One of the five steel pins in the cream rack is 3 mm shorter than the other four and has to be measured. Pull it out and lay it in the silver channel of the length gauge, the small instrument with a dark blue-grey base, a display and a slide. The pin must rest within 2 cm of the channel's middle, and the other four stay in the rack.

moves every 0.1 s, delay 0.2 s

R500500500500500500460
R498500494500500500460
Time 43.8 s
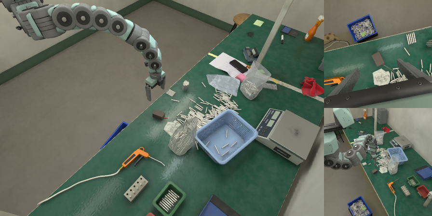C554 R486733448500600500565500576110e448620447

R496501484499500499460
R493503469499500499460
R491505456499500499460e494500474
R489505446498500498460e491501469
R488505444498500497460e488502466
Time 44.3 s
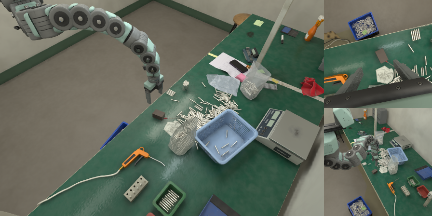C554 R484734438501600499565500576085e446619443

R486506442498500498460
R486506442498500498460
R487505442498500498460
R487505442497500497500e480509459
R488505442497500497500e478511458
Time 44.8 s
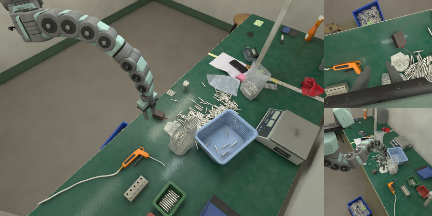C554 R477737408505600496565500576041e441621424

R486507443498500498500e475514457
R488506442498500498500e476515458
R488505441497500497500
R487506443498500497500
R488505442498500497500
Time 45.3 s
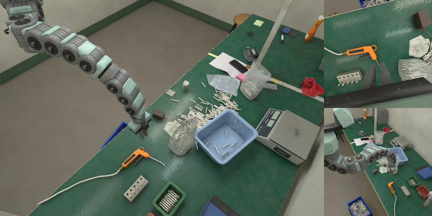C554 R470741376509599493565500576015e429627400

R488506443498500498500
R489505443497500498500
R490505448497500497500
R490504456497500497500e486525485
R492504462497500497500e493523490
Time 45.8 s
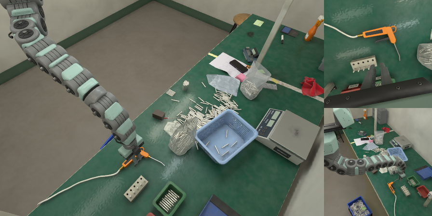C554 R463743345513599489565500576015e418638382

R493502465495500495500e488514491
R490501467492500492500e475504488
R491500475491500489500e466494489
R495499488490500487500e467484493
R495496494489500487500e471481497
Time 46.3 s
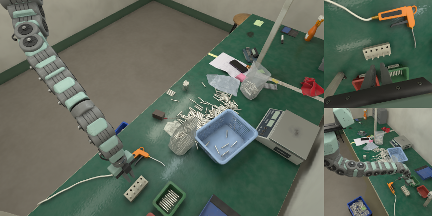C554 R457745325522596481565500576015e409649376

R490496495488500486500
R488496494487500483500
R486496494485500482500
R486496495485499481500
R488494495485499481500
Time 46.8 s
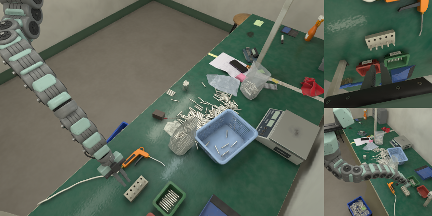C554 R452743320545580461565500576015e392644374

R487493495485500482500e454538513
R493492496487500484500e467531509
R495495499491499488500
R497499502495499493500
hold
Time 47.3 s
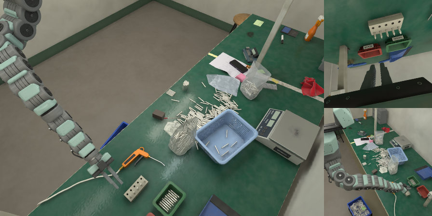C554 R446740316565552444565501576015e370659380

R500499500
R500499500500500499500
hold
hold
hold
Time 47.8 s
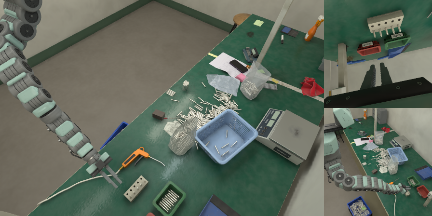C554 R446740317567547443565500576015e367662380

hold
R501499498
R502499496500501500500
R504498494
R504498493500502499500
R504498491500502499500e499509504
R503499489501503499500
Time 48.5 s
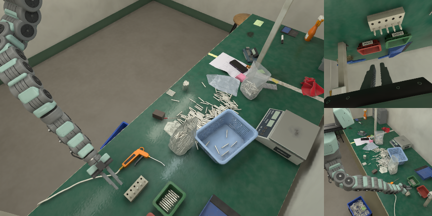C554 R447739314567547442566500575015e368663380

R501498485501504499500
R498498482500504500500e501511502
R493502481501505501500e499515506
R488503479501507501500e500516506
R483505478502508502500e500516508
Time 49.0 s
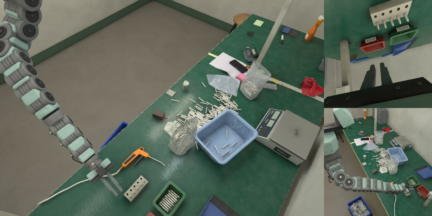C554 R447738307564547438570498571015e368668381

R476509478502509502500
R469514480503509503500
R470515482503509504500
R482512488503508503500
R494512498504505502500e516519516
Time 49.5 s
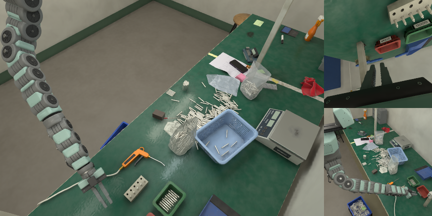C554 R435743295552552432580498560015e368676384

R500510503504503501500e518519517
R504507507503501500500e517518518
R506507511502499500500e516519519
R508504513501497499500e513518520
R510503515501496499500e511516520
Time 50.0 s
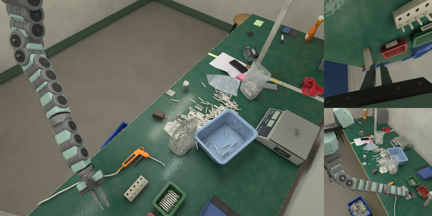C554 R432749296547558433583496555015e374685390

R510499516499495499500e509514519
R511496516498494498500e507512519
R512495518498494498500
R512492518497493498500
R511489516496493498500
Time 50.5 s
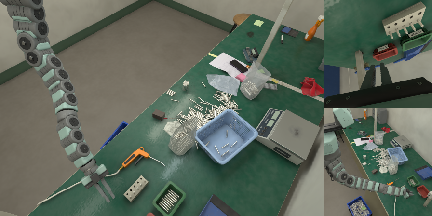C554 R438748304554556438578494563015e379693400

R510491517496493499500e501511515
R510489514495493499500
R509488512495494499500
R507491511496495499500
R506493509497496499500
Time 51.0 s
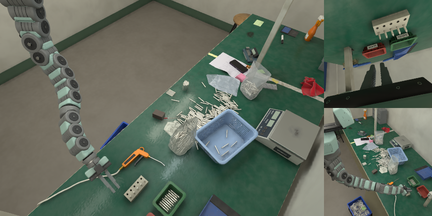C554 R443743313563550441569498572015e380697409

R504495506498497499500
R503497503
hold
hold
hold
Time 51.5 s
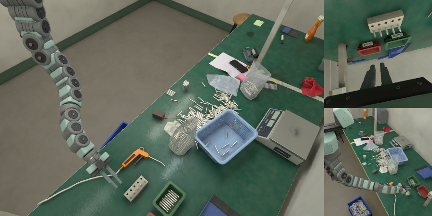C554 R446740317567547443565500576015e380699412

R499501500
R500506500e499508500
R500513500e499515500
R500520500e499520500
R499526500e498522499
R499524500e499521499
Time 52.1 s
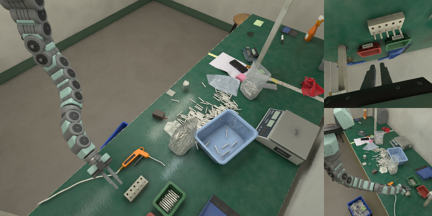C554 R446744317567547443565500576015e380702412

R500522500e500520500
R500520500e500520500
R500520501e500520500
R500518501e500519501
R500518500e500519500
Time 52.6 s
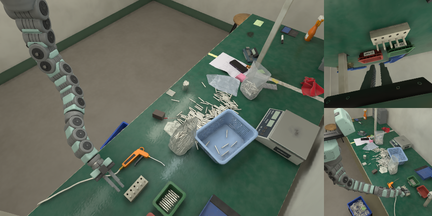C554 R445756316567547443565500576015e380713411

R500516500e501518500
R500510500e502515501
hold
hold
hold
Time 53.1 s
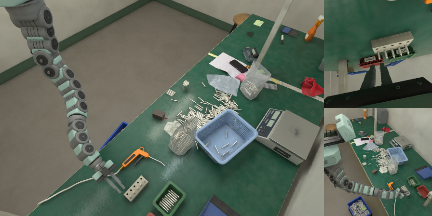C554 R446764317567547443565500576015e380723412

hold
hold
R503505499
R507510498
R511516496
R513520496
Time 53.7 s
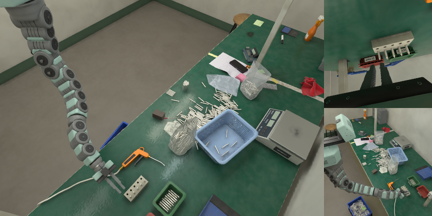C554 R446764316567547443565500576015e380723411

R512518494
R510514494
R508511494
R507508495
R504504495
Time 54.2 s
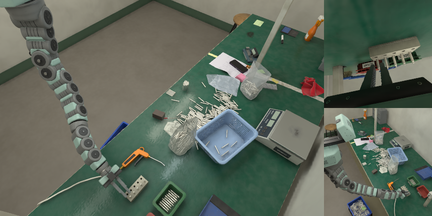C554 R452773314567547442565500576015e380722404

R502504499
hold
hold
R501499499500500500485
hold
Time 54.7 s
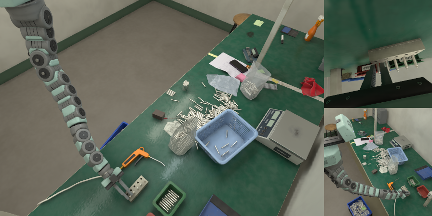C554 R454776312567547443565500576015e380721400

hold
R500500500
hold
hold
hold
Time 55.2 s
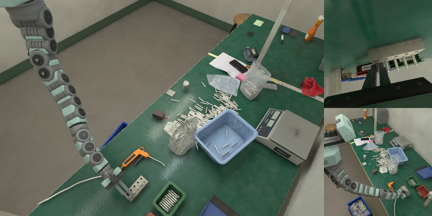C554 R454775312567547443565500576008e380721400

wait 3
R500496500
R500491500
R500484501
R500479503
R497475506499499501500
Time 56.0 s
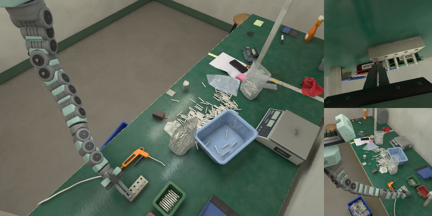C554 R454773312567547443565500576006e381720401

R496474511498496504500
R496480522495490508500
R498487532493485513500e506498521
R500494540491481518500
R503497544491478520500
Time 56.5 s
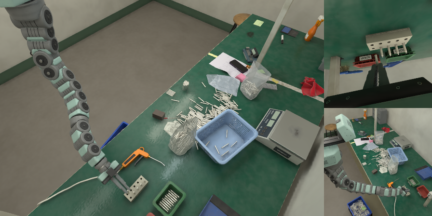C554 R453761317568550446559507580006e384720410

R503499545490476521500
R502499544490475522500
R502499546490475522500
R502500547490476522500
R503501546490476522500
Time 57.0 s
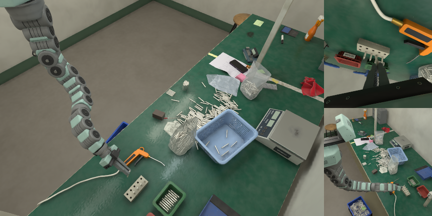C554 R452759340564566461517537591006e387719420

R505500545490475522500
R509501543490475522500
R514502543490476522500
R519504543491476523500
R521504542490476523500e528491511
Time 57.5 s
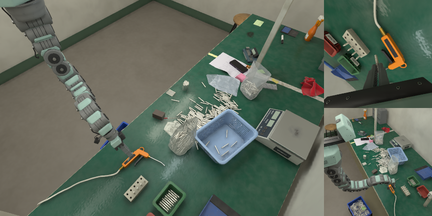C554 R453759364548583472461549578006e390718428

R522504541490475522500e530491514
R522504543491476522500
R521503541490476522500
R521502539490477522500
R519503538490478521500
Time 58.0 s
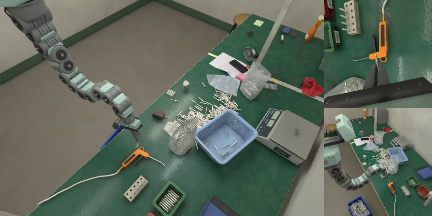C554 R463761386524593471416535542006e403713434

R519501535491479519500
R515500528493484515500
R510500519495489510500
R504501509498494505500
hold
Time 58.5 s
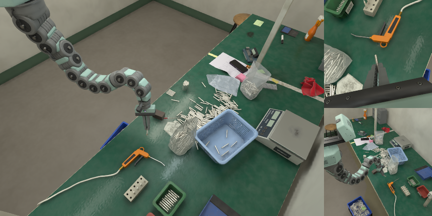C554 R474762405504592460400505502006e420708446

R500500500500500500500
hold
hold
B500502500
B500506500
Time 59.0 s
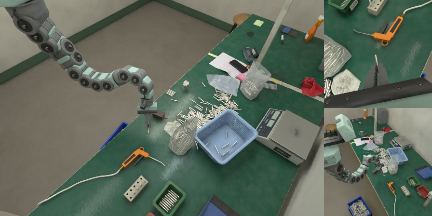C554 R475762408501591458400500497006e422708449

B500510500
B501515500
B501519500
B501523500
B501527500
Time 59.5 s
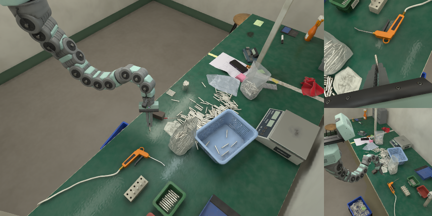C554 R477762410501591458400500497006e425708452

B501531500
B501534499
B501538499
B501542500
B501545500
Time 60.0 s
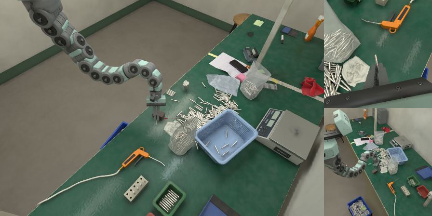C554 R488762422501591459400500497006e435708463

B502548500
B502551500
B502555500
B502558499
B502560499
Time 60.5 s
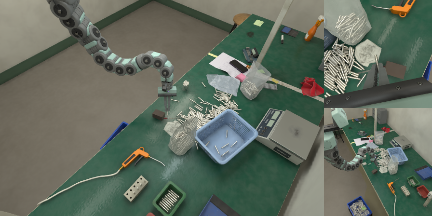C554 R505762441501591458400500497006e453708482

B502562500
B502564500
B502566499
B502568499
B502570500
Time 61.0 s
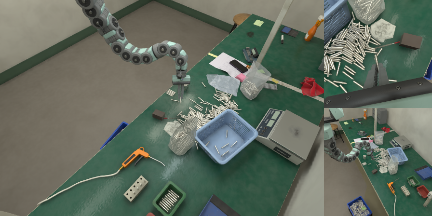C554 R528762466501591459400500497006e476708507

B503571500
B503572499
B502572499
B502573500
B502574500
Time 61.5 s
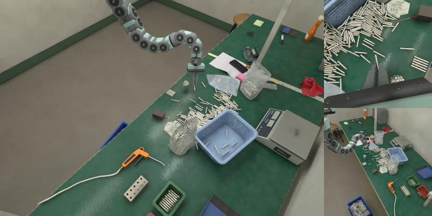C554 R555762494501591458400500498006e502708536

B503574499
B503573499
B502573500
R500500500 B502573500
B503572500
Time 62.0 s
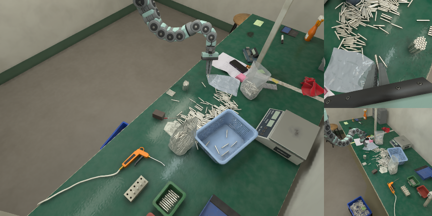C554 R583762524501591458400500498006e530708566

B503570499
B502569499
B502568500
B502566500
B502563499
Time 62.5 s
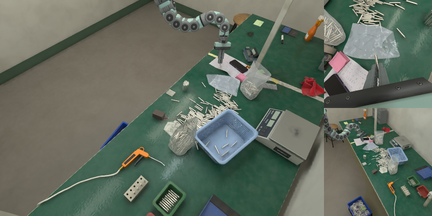C554 R610762553501591458400500498006e557708595

B502561499
B502559500
B502557500
B502554500
B501551500
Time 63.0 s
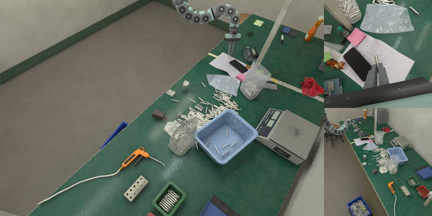C554 R634762578501591459400500498006e581708620

B500547499
B500544499
B500541500
B499537500
B499533500
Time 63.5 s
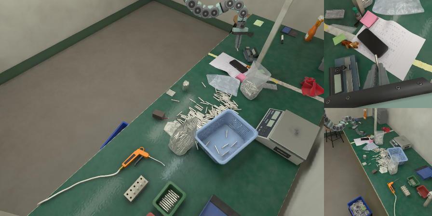C554 R652762599501591458400500498006e600708641

B500529500
B500526500
B500522500
B500517500
B500513500
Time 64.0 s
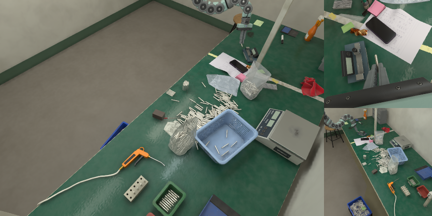C554 R664762612501591458400500498006e612708654

B500509500
B500505500
hold
hold
R507500496
